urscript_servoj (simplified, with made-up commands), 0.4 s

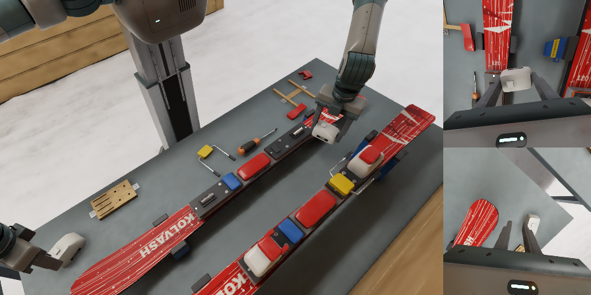R joints 78 85 -101 95 87 -68 -109, 448 -643 145, 0 0 -100, -87 -49 0, 29. L joints 82 39 -104 95 81 -72 -18, 618 229 128, 0 0 -100, 97 24 0, 79. Torso joints 891. Base. Camera 833 -361 801, -48 33 -81, 62 78 -4
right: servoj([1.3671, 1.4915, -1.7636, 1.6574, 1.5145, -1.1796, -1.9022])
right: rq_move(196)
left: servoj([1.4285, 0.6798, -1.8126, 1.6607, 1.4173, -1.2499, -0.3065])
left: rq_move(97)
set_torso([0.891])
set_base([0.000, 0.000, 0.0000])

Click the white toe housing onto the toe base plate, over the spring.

right: servoj([1.3671, 1.4920, -1.7638, 1.6592, 1.5137, -1.1792, -1.9007])
left: servoj([1.4509, 0.4288, -1.8218, 1.6822, 1.4200, -1.2792, -0.6032])
left: rq_move(117)
set_base([0.000, 0.000, 0.0001])
